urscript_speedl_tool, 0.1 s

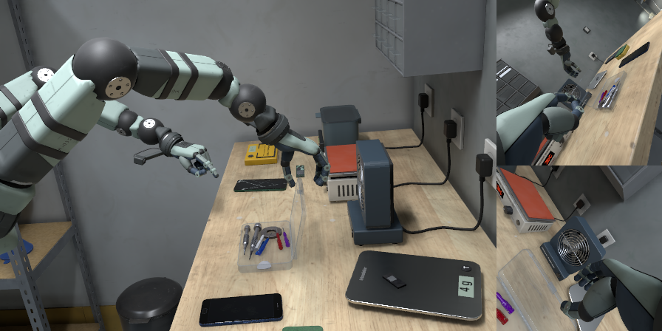R 68 400 925, 0 100 0, 99 0 12, 38, tips 13 15 104, 18 65 105, 3 65 105, -11 66 102. L -159 466 1138, 39 88 -26, -73 47 49, 0, tips 27 -65 79, 24 -92 102, 4 -33 54, -8 -32 50. Camera 565, -4 36 93, 99 11 0

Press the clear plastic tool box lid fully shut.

speedl(in_tool([0.009, -0.018, 0.091, 0.00, 0.00, 0.00]), a=5) # right
rq_move(130) # right
set_thumb([0.000, 0.000, 0.000]) # right
set_index([0.000, 0.000, 0.000]) # right
set_middle([0.000, 0.000, 0.000]) # right
set_ring([0.000, 0.000, 0.000]) # right
speedl(in_tool([-0.006, 0.001, 0.002, 0.00, 0.00, 0.00]), a=5) # left
rq_move(255) # left
set_thumb([0.000, 0.000, 0.000]) # left
set_index([0.000, 0.000, 0.000]) # left
set_middle([0.000, 0.000, 0.000]) # left
set_ring([0.000, 0.000, 0.000]) # left
